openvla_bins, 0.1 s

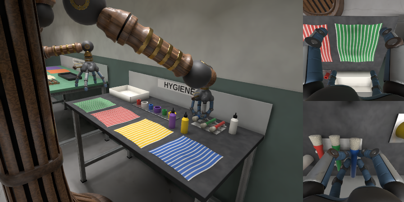R 315 93 1183, -2 94 33, 3 -33 94, 25, tips 0 -21 179, 24 4 178, 3 24 178, -20 -2 177. L -458 -120 1400, -2 94 33, -100 -3 0, 195, tips 0 110 179, 110 0 179, 0 -110 179, -110 0 179. Base. Camera 529, 2 -94 -33

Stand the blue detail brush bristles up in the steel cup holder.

128 122 126 128 128 128 13 128 128 128 128 128 128 128 128 128 128 128 128 128 128 128 128 128 128 255 128 128 128 128 128 128 128 128 128 128 128 128 128 128 128
